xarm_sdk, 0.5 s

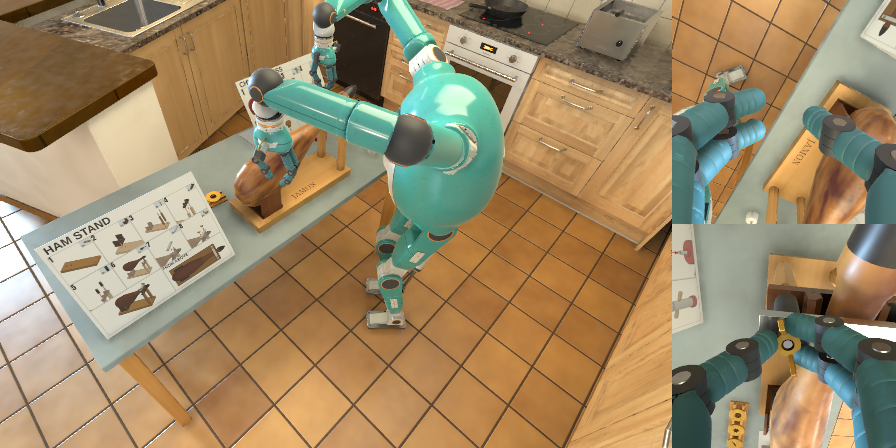R 381 -216 1114, 0 0 -100, -84 55 0, 6, tips 0 -12 145, 12 9 146, -12 12 147. L 457 333 1169, -2 -1 -100, 96 -29 -2, 24, tips 0 21 146, 12 -20 146, -12 -20 146. Base. Camera 309 1025 1788, 0 -66 -75, -100 -5 5
right.set_servo_cartesian([381.4, -216.1, 1113.5, 179.9, 0.2, -123.2])
right.set_gripper_position(37)
right.move_thumb(0.0, -12.1, 145.0)
right.move_index(11.5, 8.8, 146.3)
right.move_middle(-11.5, 12.1, 146.8)
left.set_servo_cartesian([457.0, 332.7, 1169.3, -179.1, 0.6, 73.4])
left.set_gripper_position(162)
left.move_thumb(0.0, 21.2, 145.7)
left.move_index(11.5, -19.9, 146.4)
left.move_middle(-11.5, -19.9, 146.5)
base.move(0.0, 0.0, 0.0)

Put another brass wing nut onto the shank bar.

right.set_servo_cartesian([382.3, -214.2, 1112.4, 179.4, 0.3, -173.0])
right.set_gripper_position(0)
right.move_thumb(0.0, -4.3, 141.4)
right.move_index(11.5, 5.0, 144.9)
right.move_middle(-11.5, 4.1, 143.7)
left.set_servo_cartesian([457.2, 333.0, 1169.3, -179.1, 0.6, 73.4])
left.set_gripper_position(161)
left.move_thumb(0.0, 21.2, 145.8)
left.move_index(11.5, -20.3, 146.5)
left.move_middle(-11.5, -19.6, 146.4)
base.move(0.1, 0.0, 0.0)
